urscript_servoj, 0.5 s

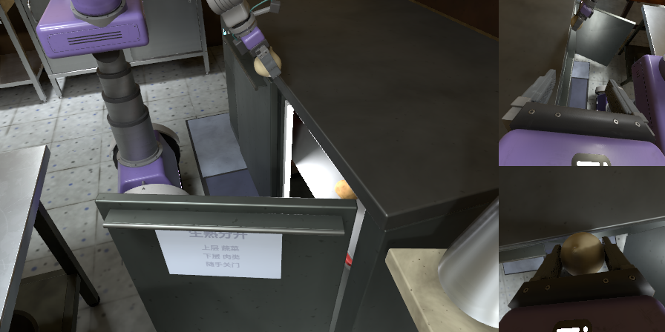R joints 45 34 4 110 67 4 68, 453 -441 895, 50 0 -87, 0 -100 0, 72. L joints -6 17 -2 122 45 47 57, 387 10 1113, 3 -77 -63, -100 3 -8, 94. Torso joints 276. Camera 170 -1304 1321, 18 73 -65, 96 -27 -4
servoj([0.7781, 0.5931, 0.0734, 1.9113, 1.1610, 0.0753, 1.1821]) # right
rq_move(59) # right
servoj([-0.1088, 0.2976, -0.0387, 2.1246, 0.7886, 0.8126, 0.9885]) # left
rq_move(0) # left
set_torso([0.276])

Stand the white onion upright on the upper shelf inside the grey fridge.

servoj([1.1071, 0.7300, 0.3452, 1.8637, 1.1260, -0.0367, 1.0438]) # right
rq_move(80) # right
servoj([-0.1087, 0.2955, -0.0387, 2.1267, 0.7887, 0.8119, 0.9880]) # left
